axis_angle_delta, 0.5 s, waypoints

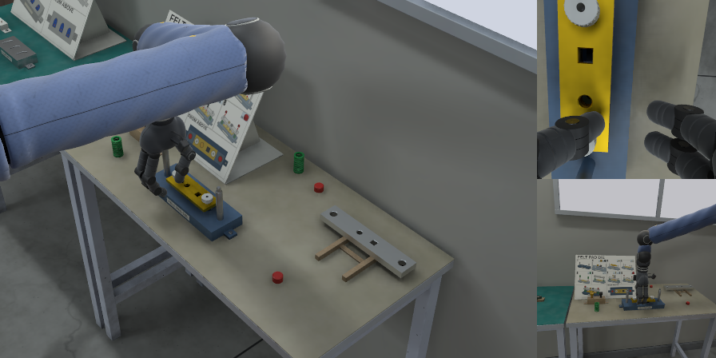R 762 -225 73, 0 -1 -100, -91 41 0, 36, tips 0 -31 177, 15 27 178, -15 28 178. Base. Camera -422 -1036 1221, 71 33 -63, 42 -91 0

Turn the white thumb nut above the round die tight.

position: 3.5 3.2 -0.1; rotation: -0.06 0.77 0.63 0.4; gripper: 3.3; thumb: 0.0 0.2 -0.1; index: 0.0 0.0 0.0; middle: 0.0 0.0 0.0
base: 0.0 0.0 -0.1
